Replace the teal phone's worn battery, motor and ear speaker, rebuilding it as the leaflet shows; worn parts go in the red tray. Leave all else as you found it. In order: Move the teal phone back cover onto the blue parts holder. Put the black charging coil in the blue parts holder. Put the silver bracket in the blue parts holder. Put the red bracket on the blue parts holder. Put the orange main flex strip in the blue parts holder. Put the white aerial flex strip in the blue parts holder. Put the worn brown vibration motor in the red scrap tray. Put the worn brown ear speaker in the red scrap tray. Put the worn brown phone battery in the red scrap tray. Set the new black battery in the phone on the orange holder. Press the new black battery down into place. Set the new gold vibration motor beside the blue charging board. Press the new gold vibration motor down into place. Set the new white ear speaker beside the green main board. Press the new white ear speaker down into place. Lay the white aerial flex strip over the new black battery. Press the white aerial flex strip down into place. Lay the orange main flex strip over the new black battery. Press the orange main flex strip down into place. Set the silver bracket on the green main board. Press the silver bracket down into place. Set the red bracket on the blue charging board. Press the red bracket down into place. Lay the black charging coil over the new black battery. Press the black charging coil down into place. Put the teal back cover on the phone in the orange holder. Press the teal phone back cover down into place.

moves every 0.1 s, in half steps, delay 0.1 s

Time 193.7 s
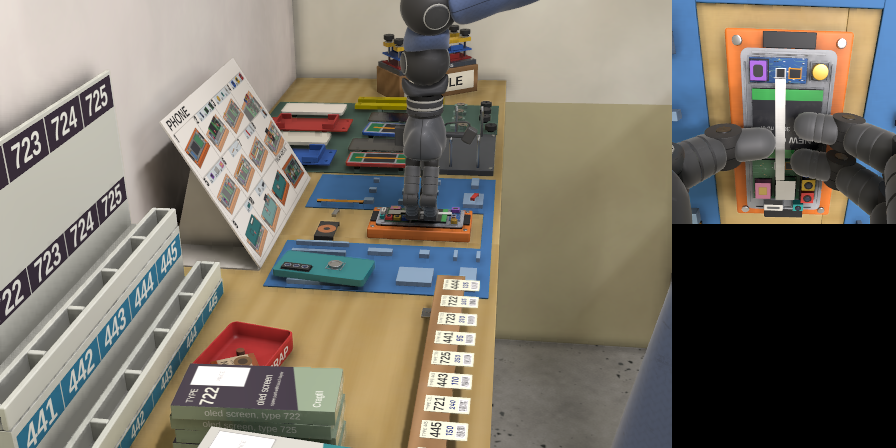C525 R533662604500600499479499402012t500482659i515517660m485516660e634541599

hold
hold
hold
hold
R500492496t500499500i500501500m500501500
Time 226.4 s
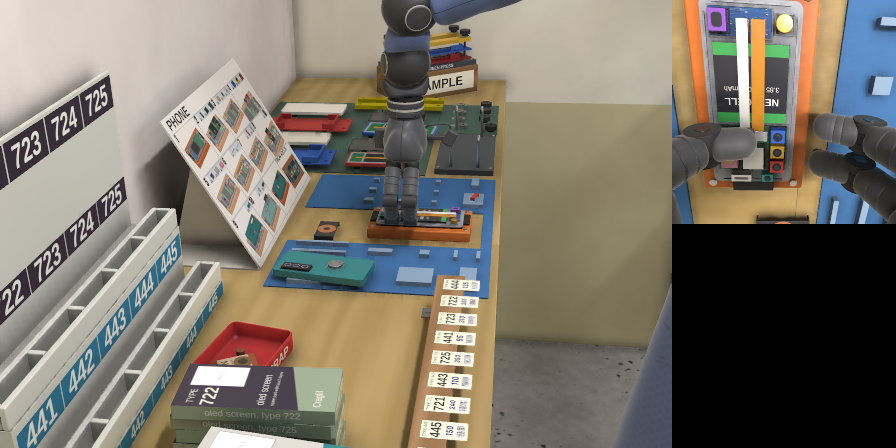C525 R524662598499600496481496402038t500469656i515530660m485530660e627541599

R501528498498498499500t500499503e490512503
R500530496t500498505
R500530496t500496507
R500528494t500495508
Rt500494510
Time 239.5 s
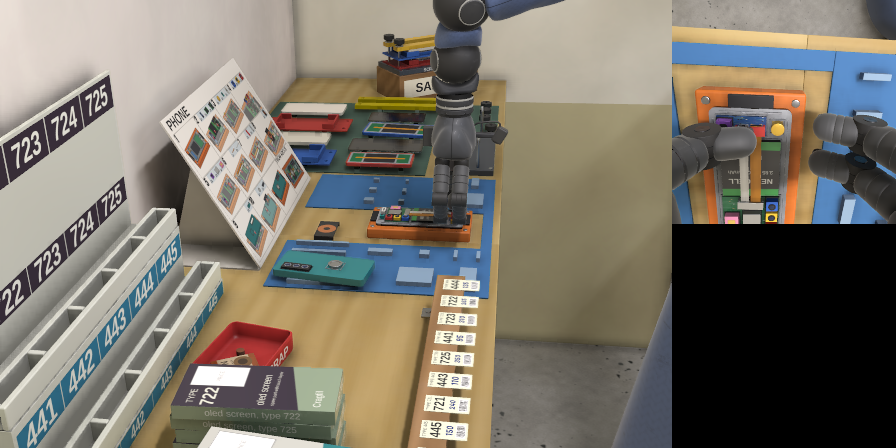C525 R543660594499600495482495402040t500468658i515530660m485530660e647540599

R501500498
R501502498
R501504498
R500508500e496502500
R500512500
R500516500
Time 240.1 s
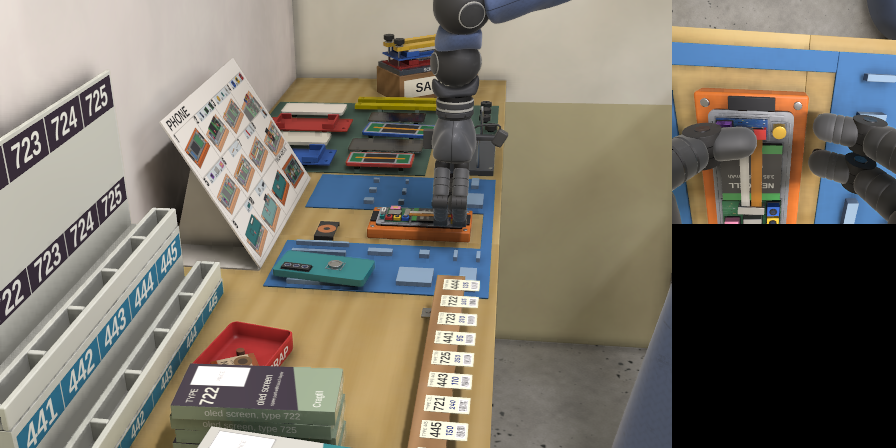C525 R543661594499600495482495402039t500469657i515530660m485530660e646540599

R500522500t500499502
R501526498498500499500t500498504
R499528497t500496506
R500528496
Rt500495508
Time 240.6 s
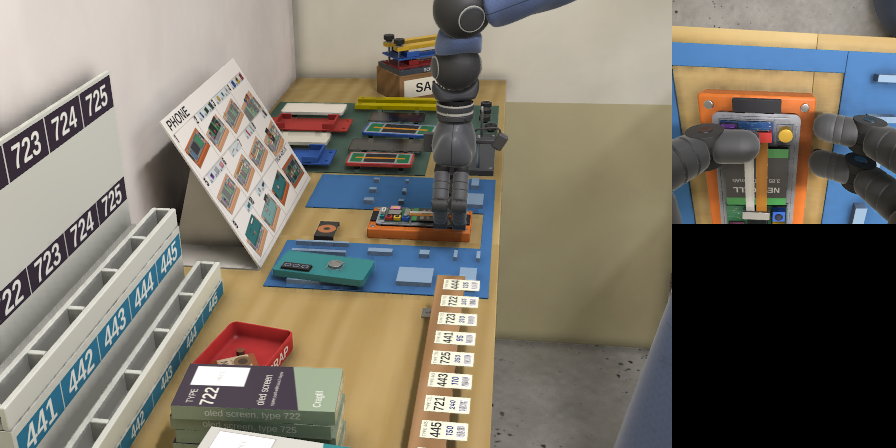C525 R543663595499600497481497402036t500472653i515530660m485530660e645541599

Rt500494509
Rt500493510
Rt500492511
Rt500491512
R500524494t500490513
R498514493t500489513
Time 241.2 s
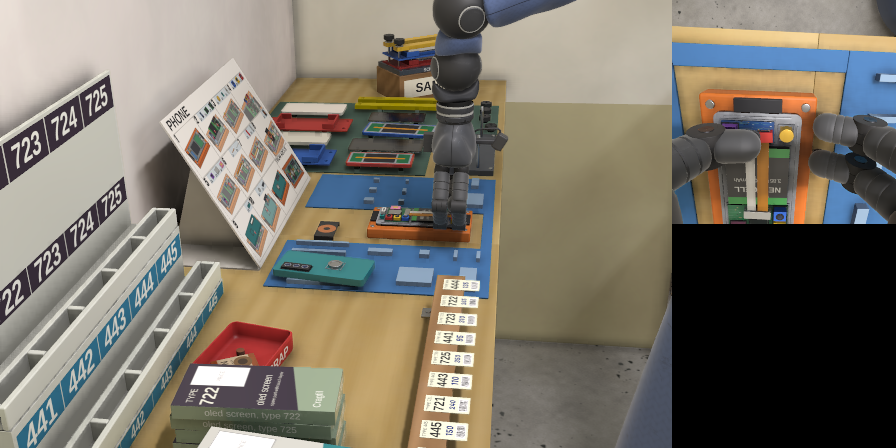C525 R543662595499600498481498402036t500472654i515530660m485530660e645541599

R499502491t500488513
R501486498t500488511
R502472507t500488509
R503474514t500490505
R505482515t500499498e507494498
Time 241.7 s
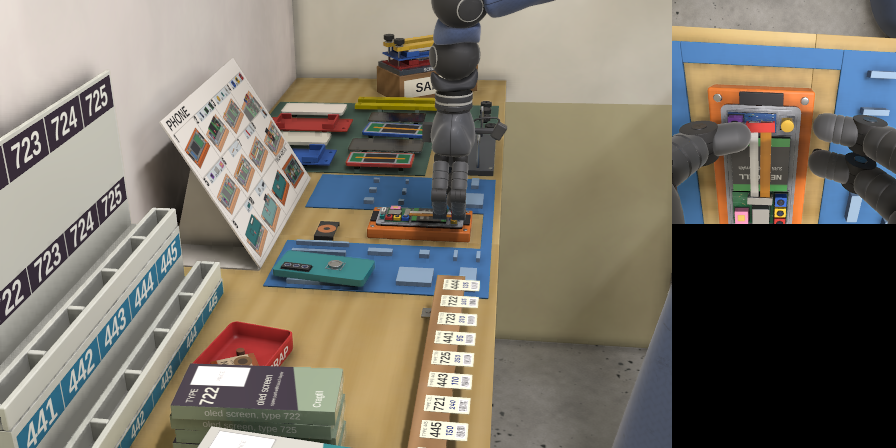C525 R543658597499600495481495402048t500459668i515530660m485530660e647540599

R505488510t500507493
Rt500508492
Rt500506494
hold
R497496497500502500500
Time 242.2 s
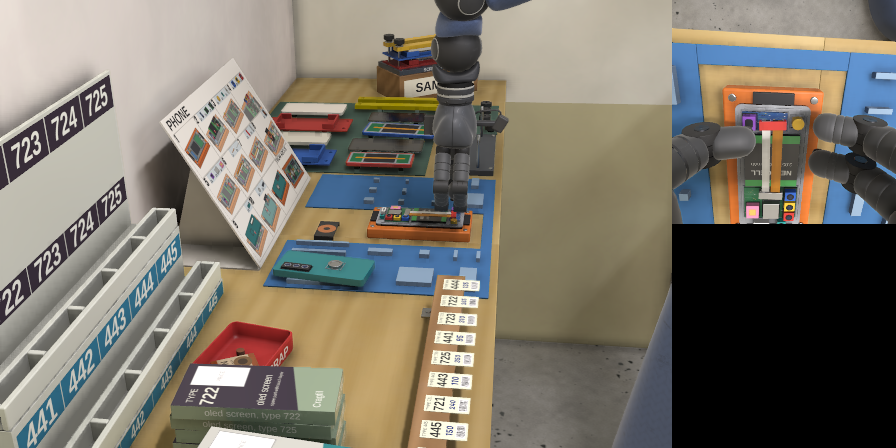C525 R544657599499600495481495402040t500468659i515530660m485530660e648538598

R491494497500508500500
R484492498501514498500
R470494500501522498500t500502500i500499500m500499500
R460496500502532501500i500498500m500498500
R457496501503536499500i500499500m500499500
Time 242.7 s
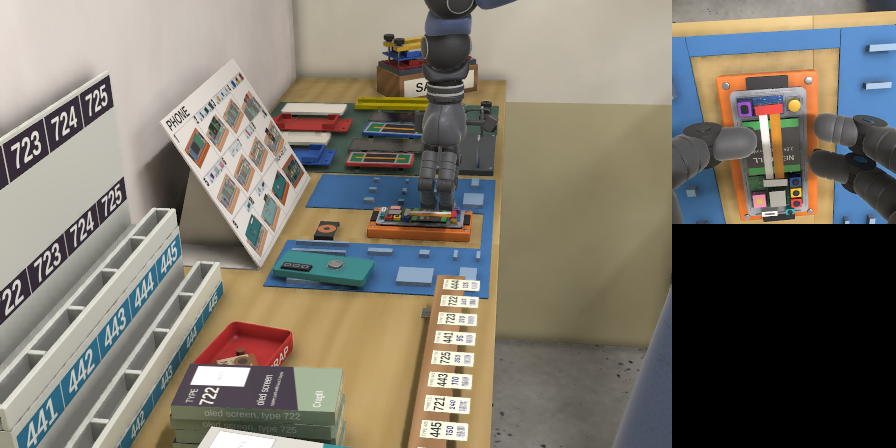C525 R538656599498600495464495407038t500469659i515530660m485530660e642539599

R457498501501536498500t500503499i500498499m500498499
R455498500500536500500t500500499i500499500m500499500e460502500
R458498499502538501500t500501500i500498500m500498500
R457496501503536499500t500499501i500501501m500501501
R455498500503536499500t500501500i500499500m500499500
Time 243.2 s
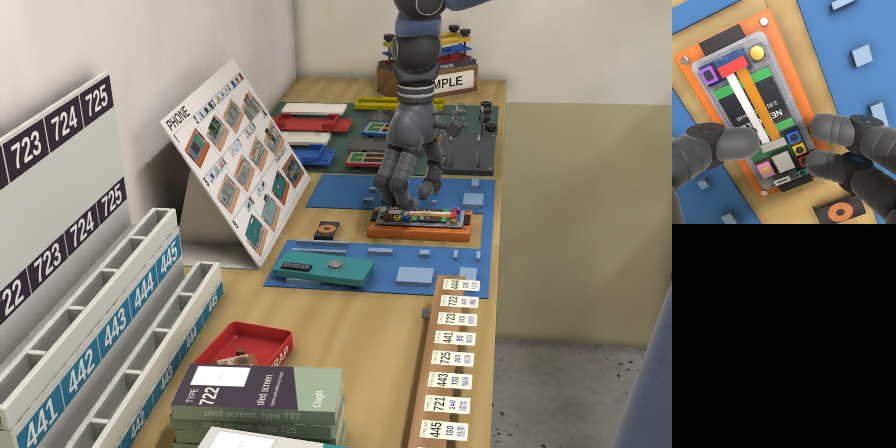C525 R525656600499600496434496425035t500470658i515528660m485528660e630539599

R455498500503536499500t500500501i500500501m500500501
R457496501500536500500
R455496500500538500500
R455498500502538501500e453506495
R456498499503536499500i500500499m500500499e447484487
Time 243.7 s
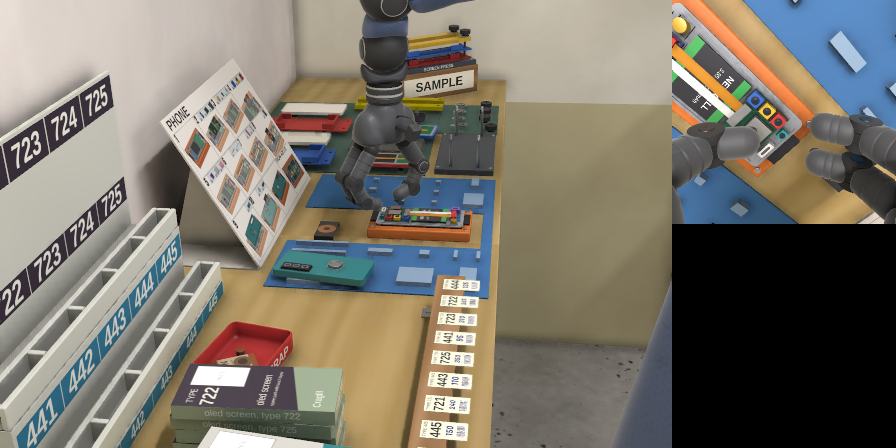C525 R513656601499600497412498453035t500470659i515528661m485528661e618541598

R457496501503536499500e450482486
R455494500502536501500e455496490
R455496500502536501500
R457498501503536499500
R458498499501536498500
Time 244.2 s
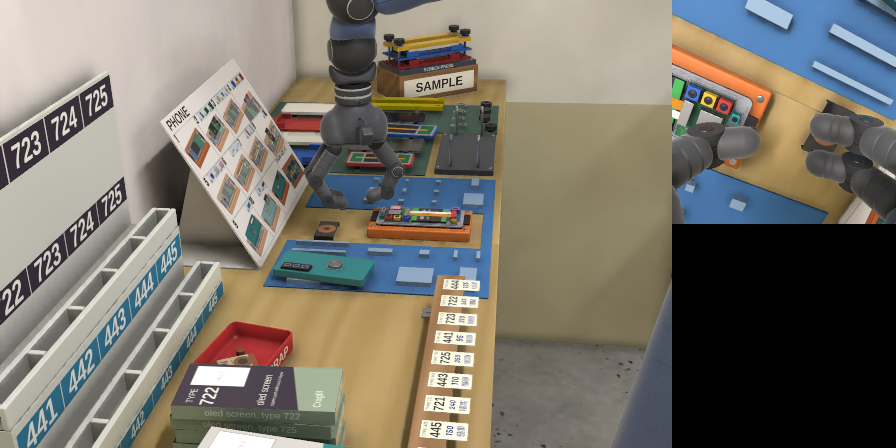C525 R500655602500600499401499487035t500470659i515528660m485528660e604539594

R460500500500536500500
R460504500502536501500e455504488
R464516499503530499500e453494483
R471526498503520499500e459508489
R483532500502512501500e475524499
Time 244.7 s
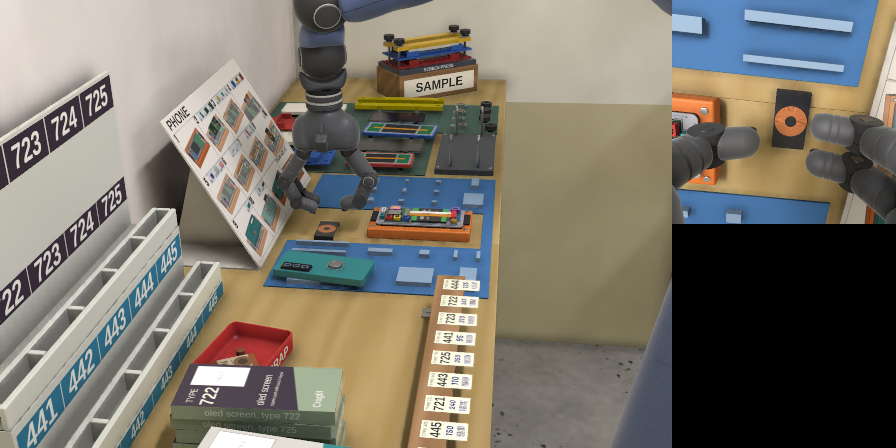C525 R490659603501600500401501517035t500470659i515528660m485528660e593540591

R496530499e492522504
R503518499e497516503
hold
hold
R500496496
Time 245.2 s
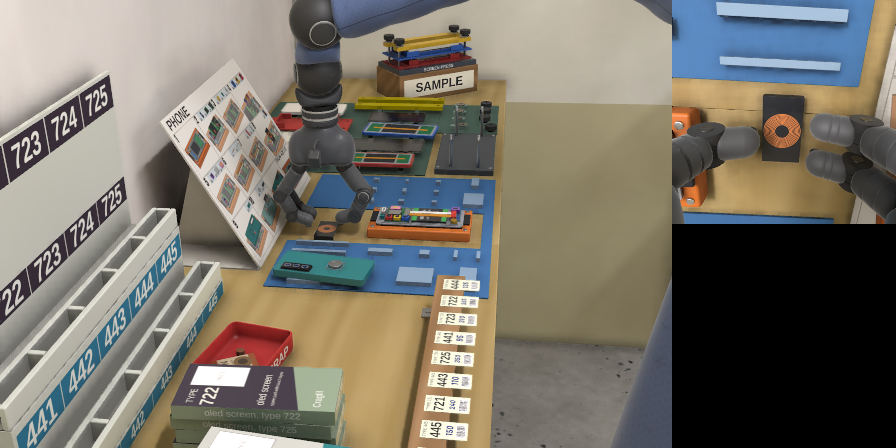C525 R490664603500600500402500518035t500470659i515528660m485528660e592543592

hold
R503508499
R504516501
R502514501
R501508498
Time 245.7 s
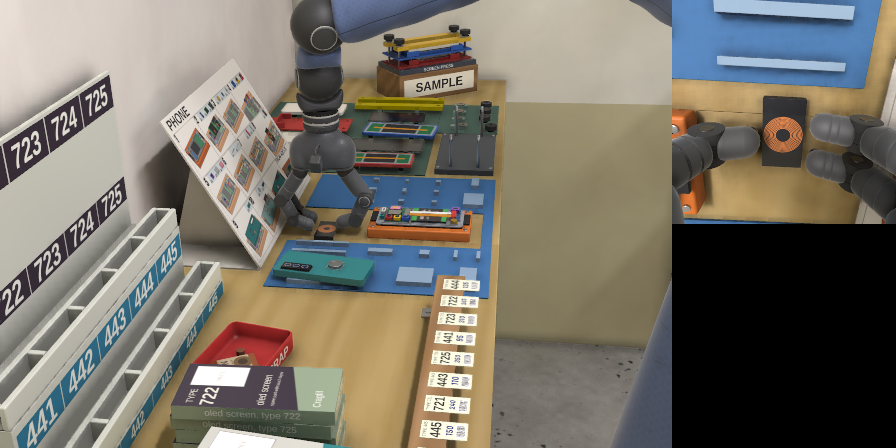C525 R490667604500600500402500518035t500470659i515528660m485528660e592544592

hold
hold
Rt500504499i500496500m500496500
Rt500505499
Rt500501499i500499500m500499500
Rt500501499i500499500m500499500
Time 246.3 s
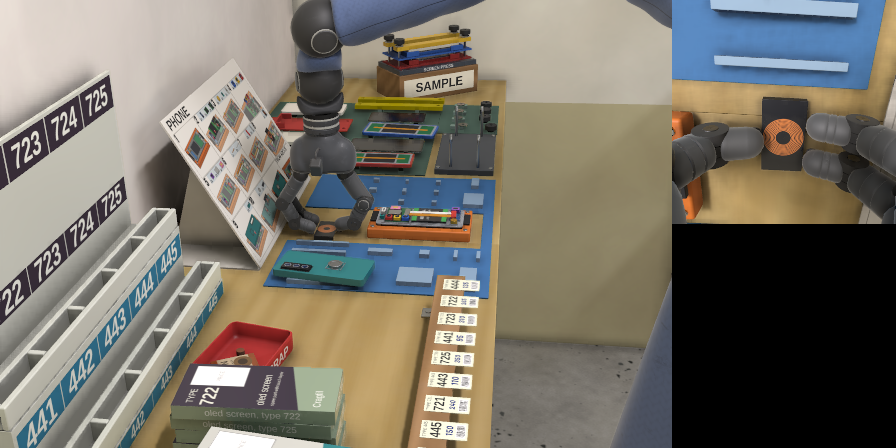C525 R490668604500600500402500518029t500473658i515525660m485525660e592545592

Rt500501500i500498500m500498500
Rt500499500i500499500m500499500
Rt500502499i500497499m500497499
Rt500501500i500500501m500500501
Rt500502500i500499500m500499500
Rt500503499i500498499m500498499
hold
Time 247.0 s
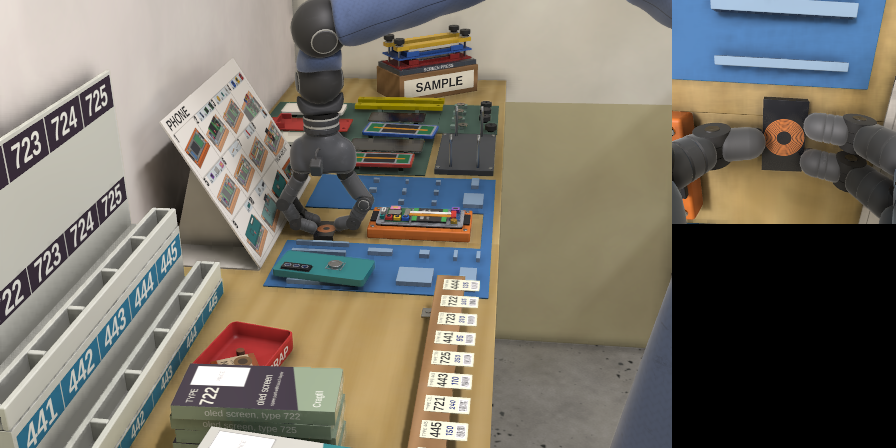C525 R490668604500600500402500518026t500475658i515524660m485524660e592545592

Rt500503499i500497499m500497499
hold
hold
Ri500499500m500499500
Rt500501500
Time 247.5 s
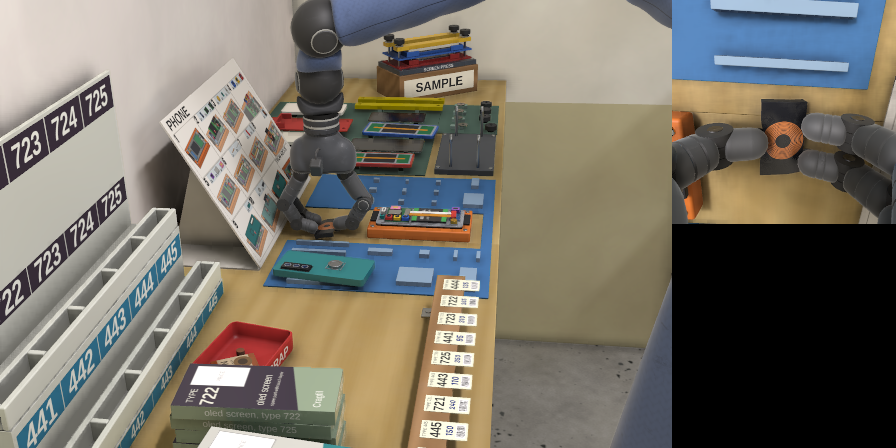C525 R490668604500600500402500518023t500477658i515522659m485522659e592545592

hold
Rt500500501
R501492498i500500501m500500501
R501488498
R499486497t500500499
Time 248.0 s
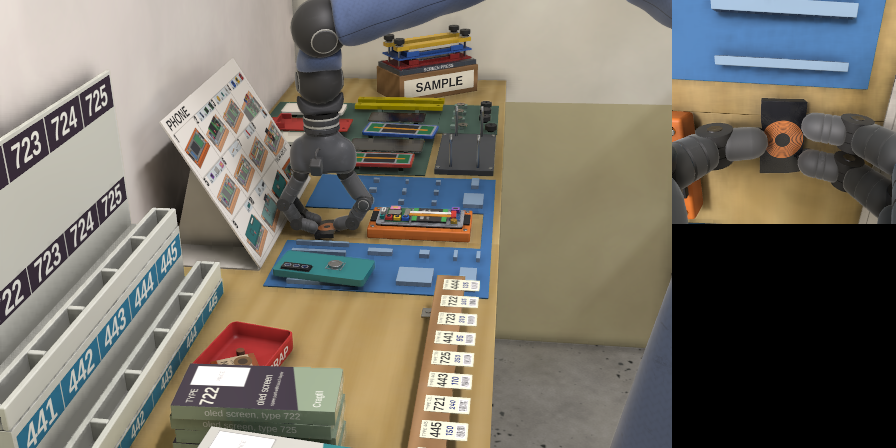C525 R490667604500600500402500518024t500476659i515522660m485522660e592544592

R500486496
R501486498
R501486498
hold
hold
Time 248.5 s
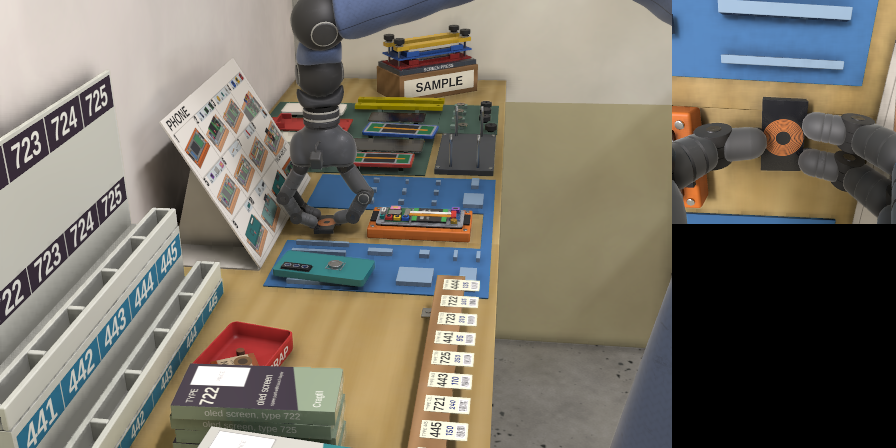C525 R490664604500600500402500518024t500475658i515523661m485523661e593543592

hold
R499482497
R503466497
R520454497
R539454498e538476506
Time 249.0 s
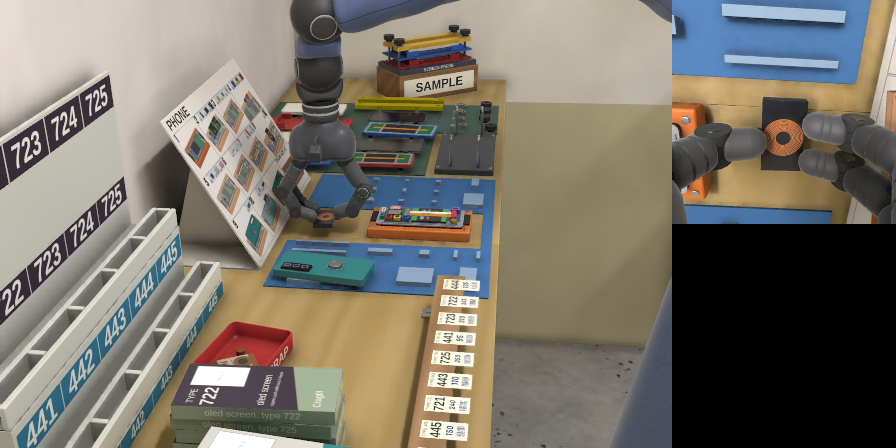C525 R491660604500600500402500518024t500475658i515523661m485523661e595540592

R565468496e560480511
R587486496e580494519
R597498497e588504522
R596498499e587502517
R597498498e586506515
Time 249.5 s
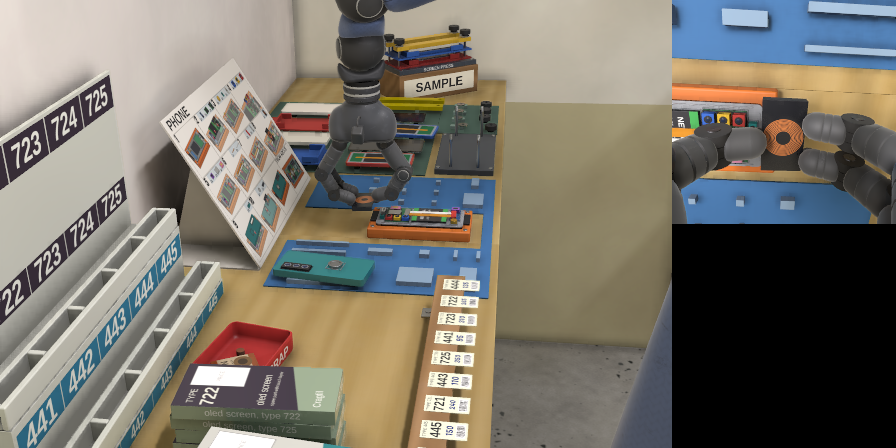C525 R512655603499600500402499518024t500475658i515523661m485523661e618536596

R592498498e585508512
R582506498e574508508
R565514497e553516507
R536520496e528518506
R513522499
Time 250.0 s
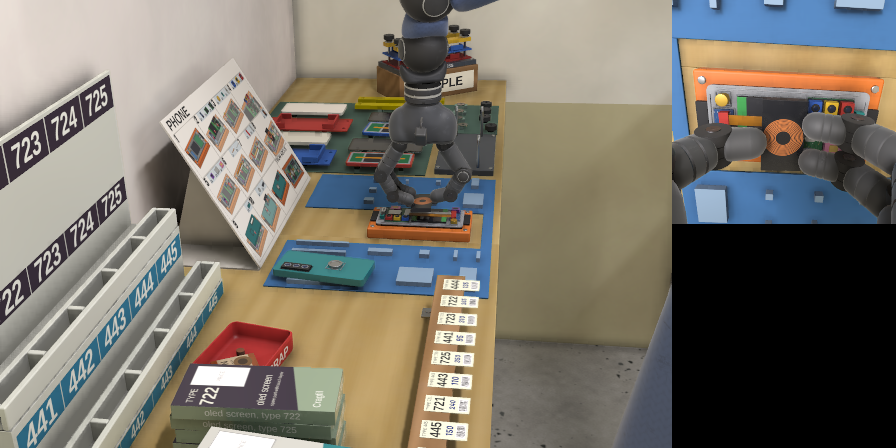C525 R534657603499600500402499518024t500475658i515523661m485523661e637539599

R501514498
R499502497
hold
hold
R501498496
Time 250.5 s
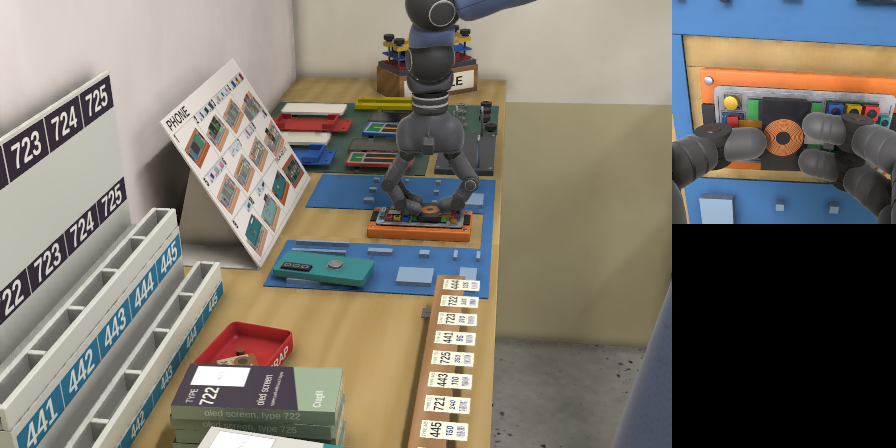C525 R535660603500600500402500518024t500475658i515523661m485523661e637540599

R501502496502500501500
R499502497
R499502497
hold
hold
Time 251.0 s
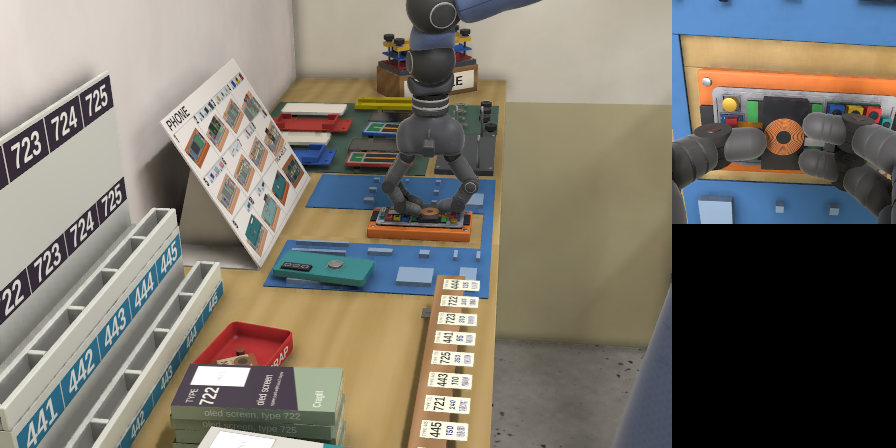C525 R535662603500600500402500518025t500475658i515523661m485523661e637540599

hold
Rt500499500i500501500m500501500
Rt500498500i500503500m500503500
Rt500496500i500504500m500504500
Rt500496500i500505500m500504500
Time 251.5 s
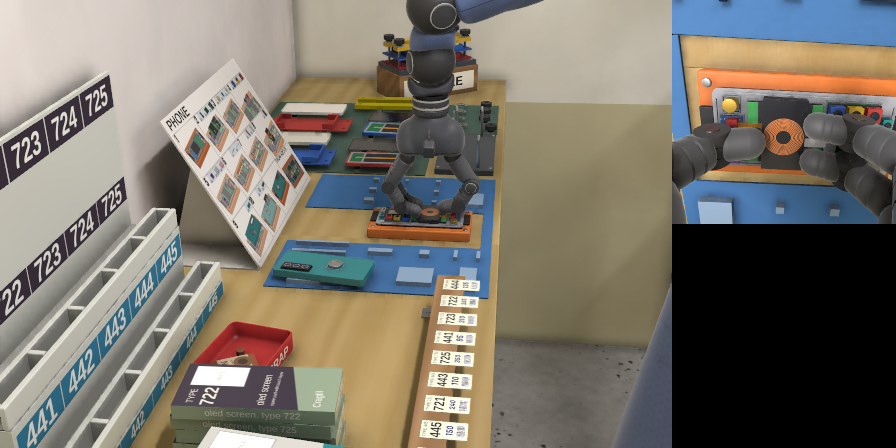C525 R535662603500600500402500518029t500473658i515525660m485525661e637540599

Rm500503500
hold
Ri500502500
hold
Ri500502501
Ri500501501
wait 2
R501490498
R501484498
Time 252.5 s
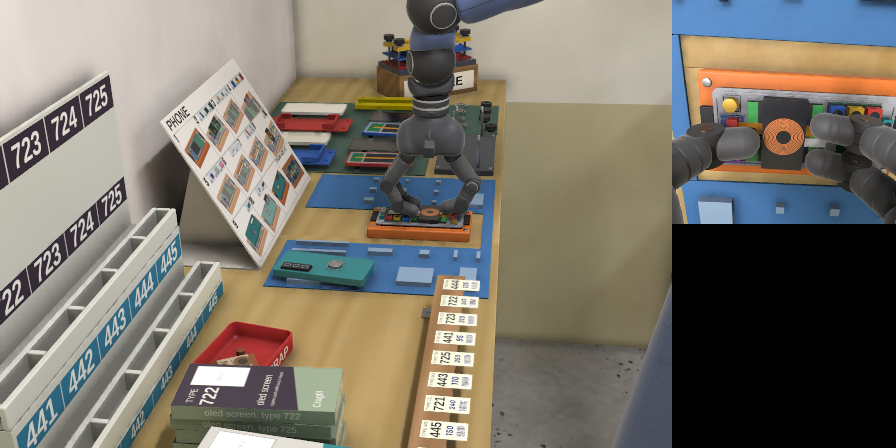C525 R535661603500600500402500518035t500471658i515528661m485528661e637540599

R496484499501500503500
R490488498502500505500i500500499
R480492501502500511500
R473496503503500516500i500499499m500500499
R475498504503500516500
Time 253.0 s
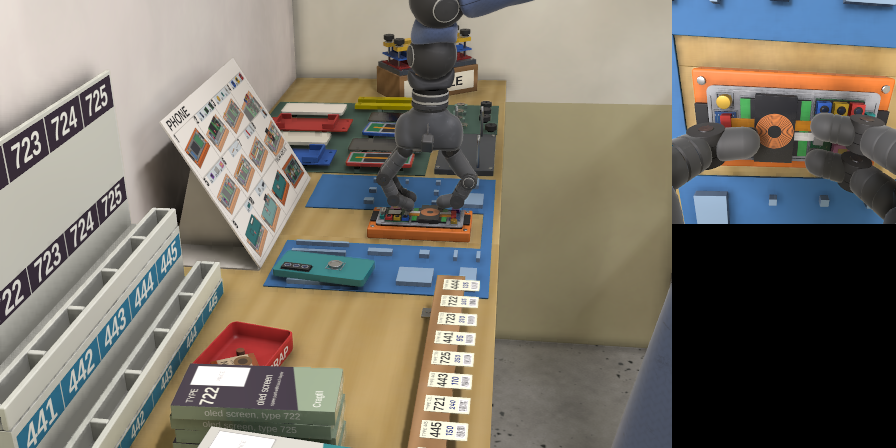C525 R531659603493600501402493518035t500471658i515529660m485528661e640541599

R480500501502500511500
R489500500502500507500
hold
hold
hold
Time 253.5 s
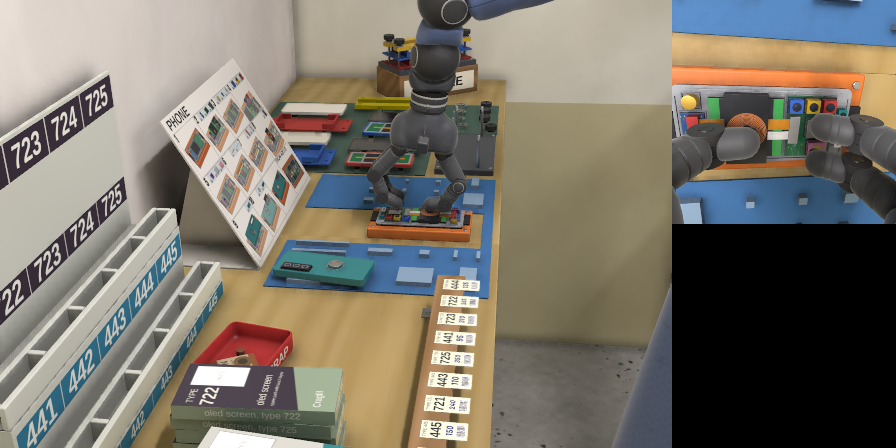C525 R528659604486599503403486518035t500471658i515528660m485528660e642543600

R500498496
R500502496
R500504496
R500504496
R501508496t500500501
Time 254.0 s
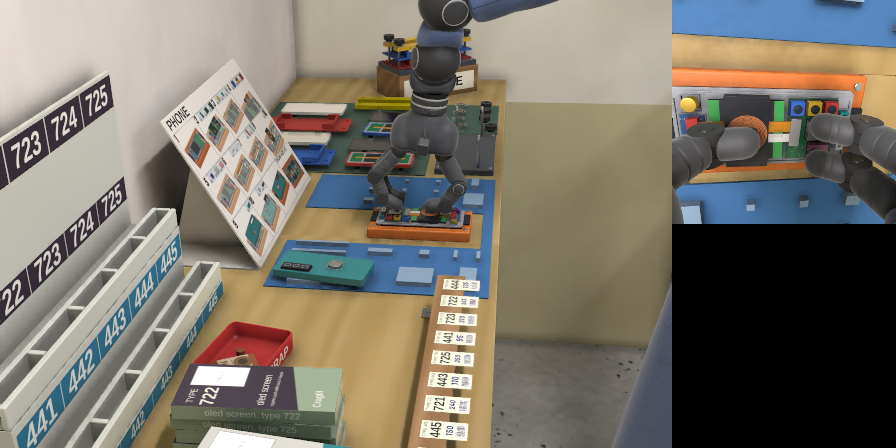C525 R528660604486599503403486518034t500471658i515528660m485528660e642544600

R503514497
R503518499t500498503e501510503
R501524498499500502500e501512503
R501528498t500496505
R501532498t500495506
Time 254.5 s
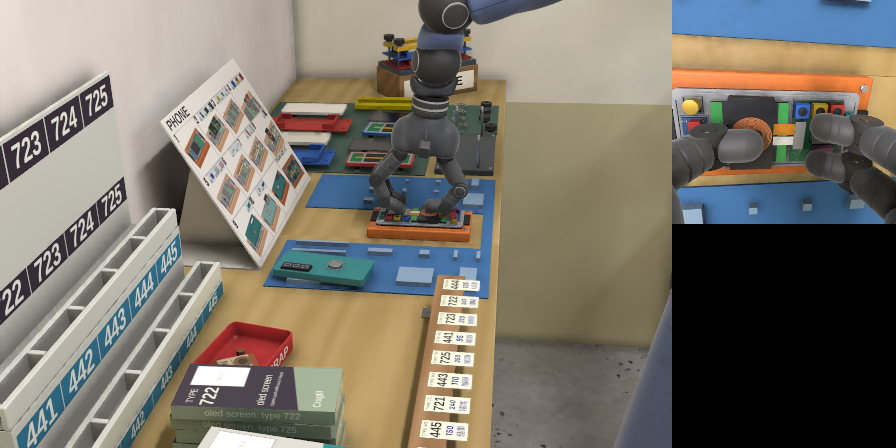C525 R528661604487599502403487518031t500474654i515528660m485528660e642543600

Rt500494508
R499528497t500493509
Rt500492510
Rt500491510
Rt500490511
Rt500489512
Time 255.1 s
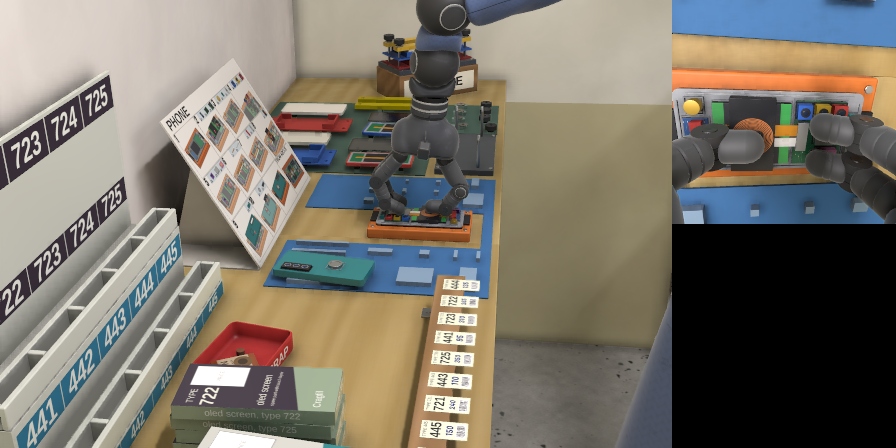C525 R529662604488599502402488518031t500474654i515528660m485528660e640543600

R499526497t500488512
R499516497t500487513
R499502497t500487513
R508486495t500486512
R522476493
R531476492
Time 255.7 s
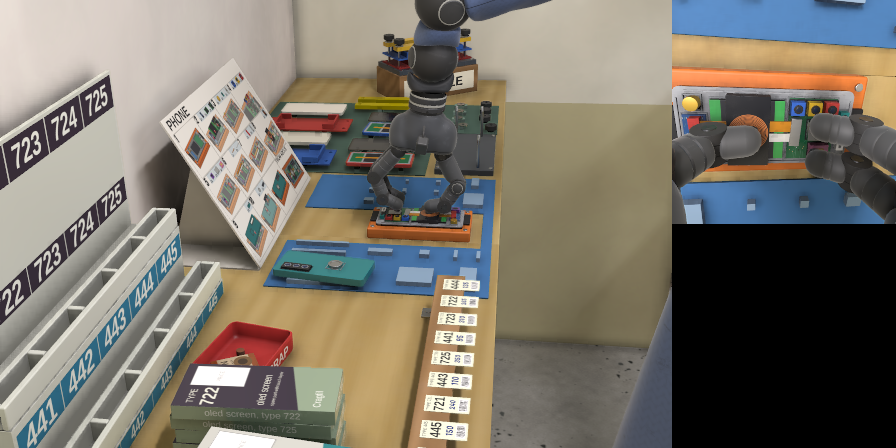C525 R529659604487599502402487518038t500467665i515528660m485528660e644542600

R529484491t500495501e535498498
R515490493t500507493
Rt500510491
R499498497
Rt500504496
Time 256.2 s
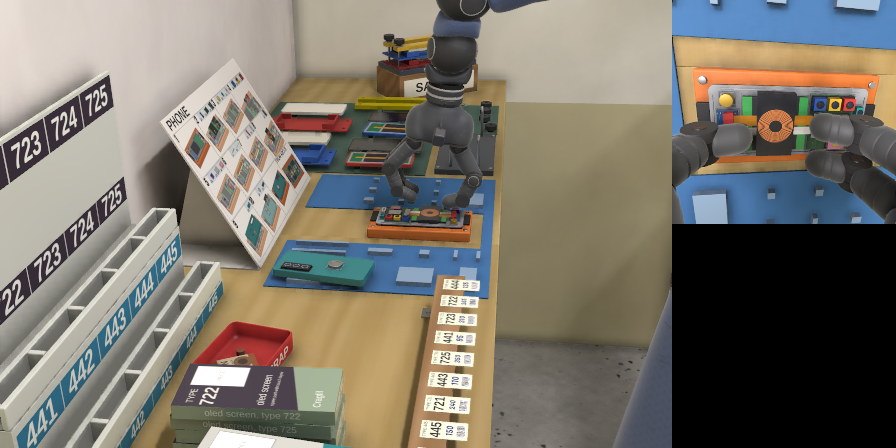C525 R533656603486599502403485518038t500467661i515528660m485528660e649542599

Rt500502499
R497496497501492498500
R493492495501482498500
R490490492501474496500
R488490491502468494500
